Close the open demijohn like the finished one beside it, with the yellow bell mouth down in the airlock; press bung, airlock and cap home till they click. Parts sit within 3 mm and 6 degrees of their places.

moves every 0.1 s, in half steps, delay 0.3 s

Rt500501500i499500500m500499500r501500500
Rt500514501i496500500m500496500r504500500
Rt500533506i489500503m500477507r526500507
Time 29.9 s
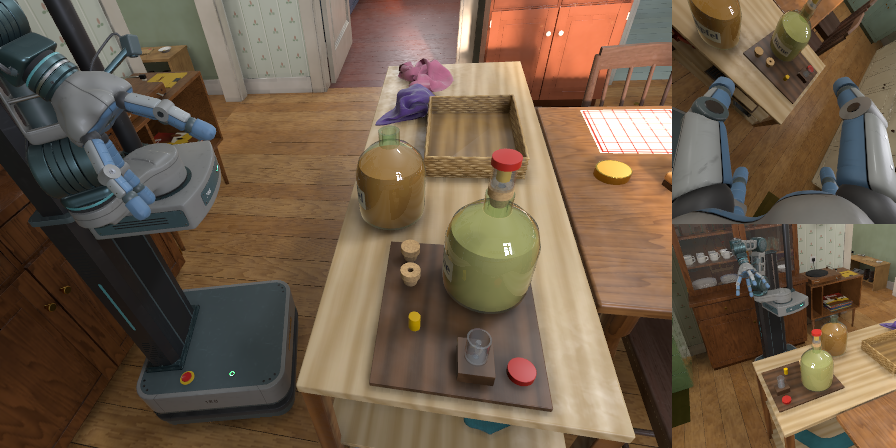C542 R432575373562578490481502402161t500407658i593500658m500593658r407500658e353532432

Rt500534504i488500503m500475506r528500507
Rt500533499i487500502m500476504r528500505
Rt500523495i489500501m500486501r528500502
Ri490500501m500489500r528500500
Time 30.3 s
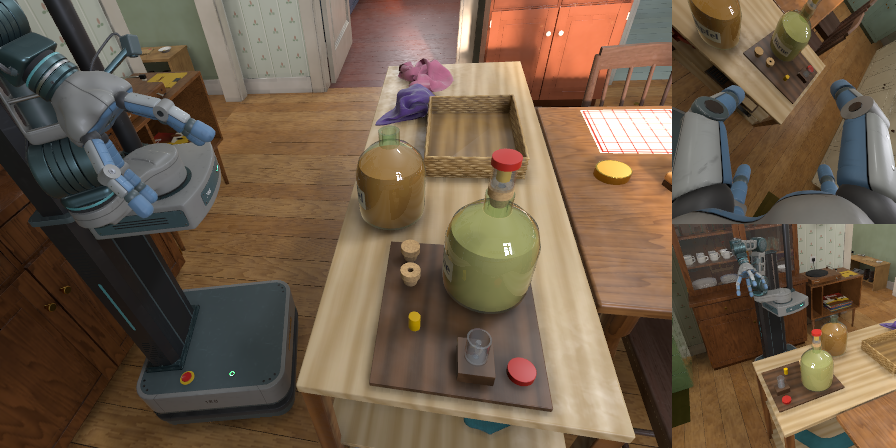C542 R432575373562578490481502402125t500434662i585500660m500578662r424500663e353532432

Ri490500500m500489499r528500498
Ri490500499m500490498r527500495
Ri492500499m500491498r527500493
Ri492500498m500491497r526500491
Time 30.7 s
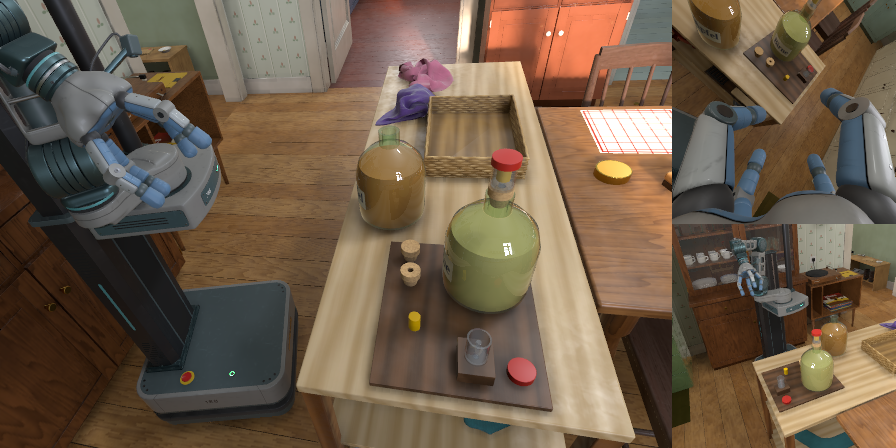C542 R432575373562578490481502402086t500456658i573500661m500561663r456500664e353532432

Ri491500498m500491497r525500489
Ri491500498m500491497r524500487
Rm500493497r522500485
Rm500496498r521500484 B505500495
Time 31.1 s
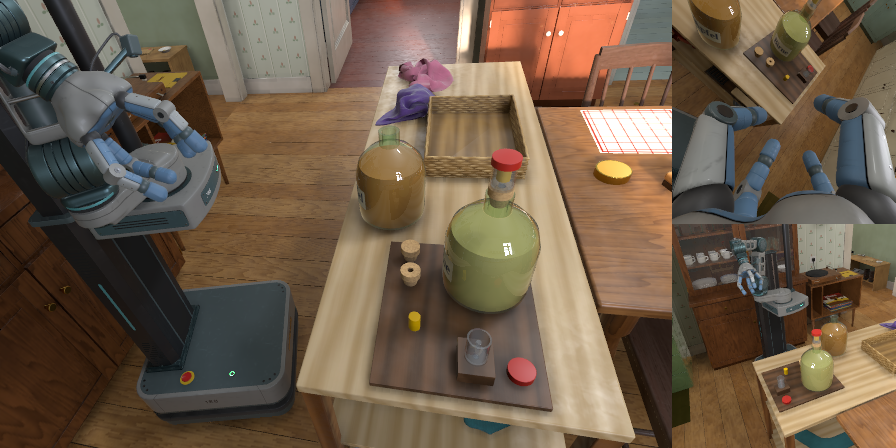C542 R432575373562578490481502402074t500457657i562500659m500550660r486500655e353532432

Rr519500482 B517500484
Rr517500482 B532499469
Rr512500484 B544498456
Rr507500487 B550498450
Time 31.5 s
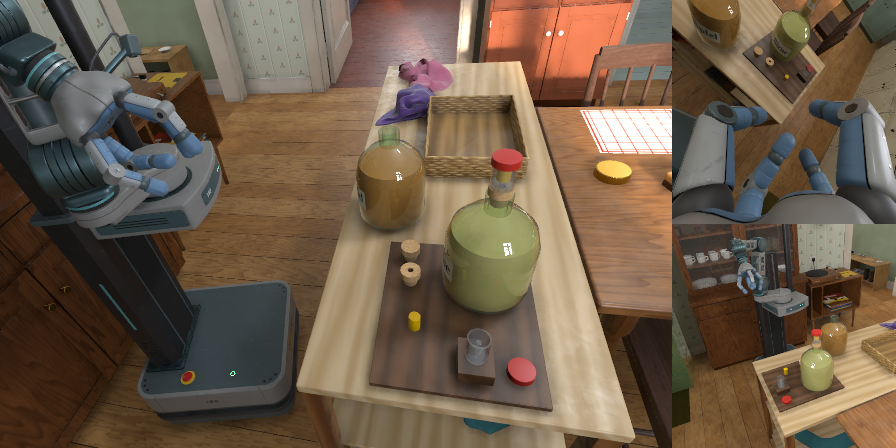C542 R433575372562578489479503402068t500457657i556500658m500543657r511500638e356532432

R499500498r504500490 B552498450
Rr502500491 B548498454
Rr501500491 B538498463
Rr501500491 B524499478
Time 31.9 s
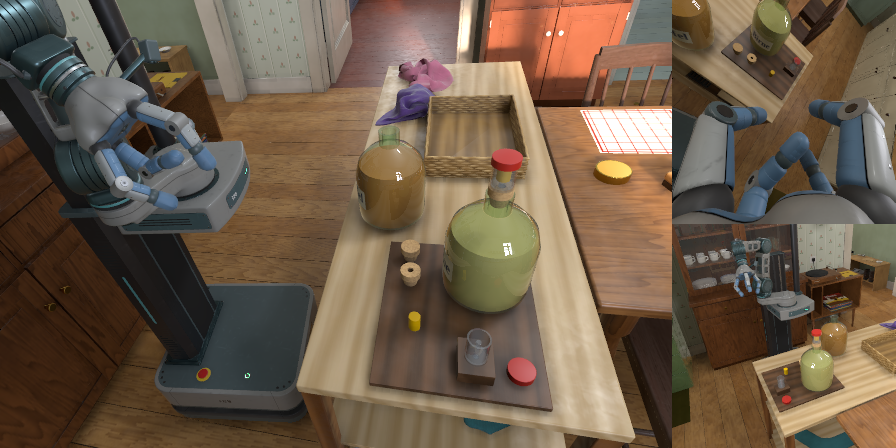C542 R442575361559578480465502406068t500457657i556500658m500543657r523500621e373532432

Rr500500491
R499500503r500500491
Rr500500491
Rr499500491
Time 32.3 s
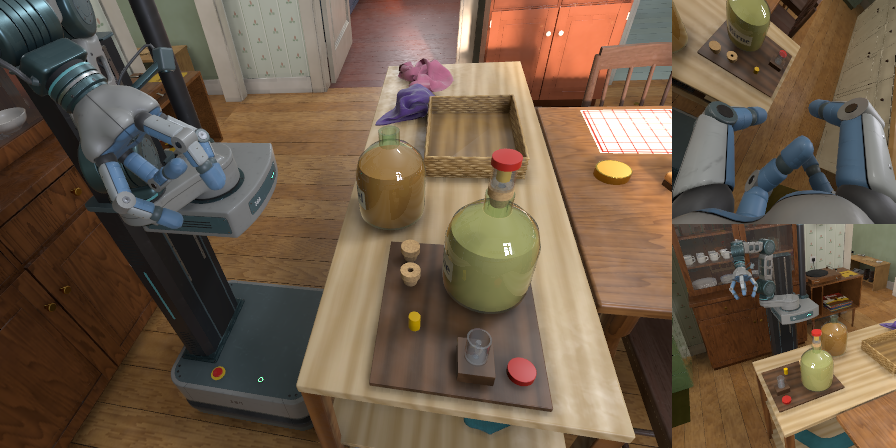C542 R446576354557578476458503409068t500457657i556500658m500543657r525500611e383532430

R502500499r499500493
hold
hold
hold
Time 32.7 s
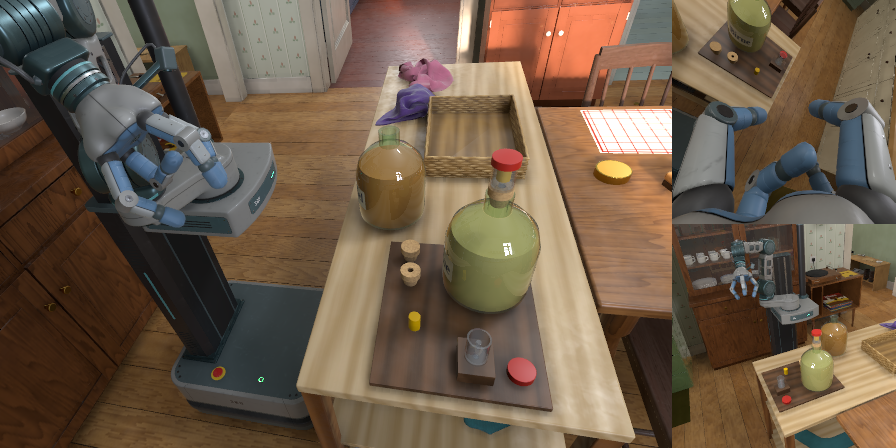C542 R446576355558578476458502409068t500457657i556500658m500543657r524500600e382532431

R520514508500504500500
R540532516500508500500
R562546524501510502500
R574556530501512502500
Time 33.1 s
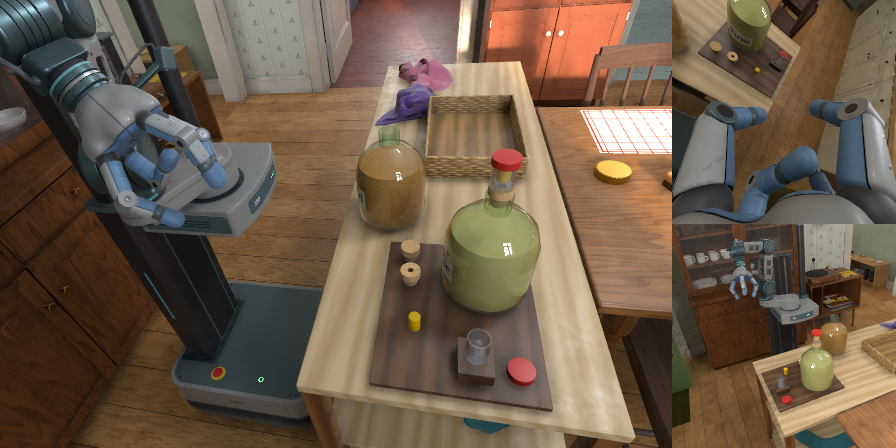C542 R447577355557578475457503410068t500457657i556500658m500543657r524500598e383532432

R582562532499514503500
R583564534498516501500
R583566534498516501500
R583568534499516503500e514518461
